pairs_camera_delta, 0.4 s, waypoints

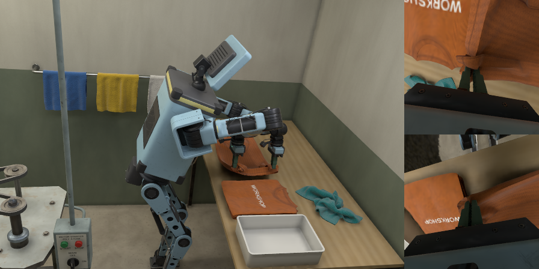R 172 163 1996, -9 94 34, -18 -35 92, 3. L 384 171 2026, -7 94 32, -16 -33 93, 8. Base. Camera 1981, 11 -87 -47

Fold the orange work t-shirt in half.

R: position x=+7 y=-14 z=-53 rotation rx=-0.6 ry=-0.1 rz=+0.0 grip=-1 | L: position x=+11 y=-16 z=-51 rotation rx=-0.4 ry=+0.0 rz=-0.1 grip=-2 | base forward=+0 left=+0 turn_left=+0.0
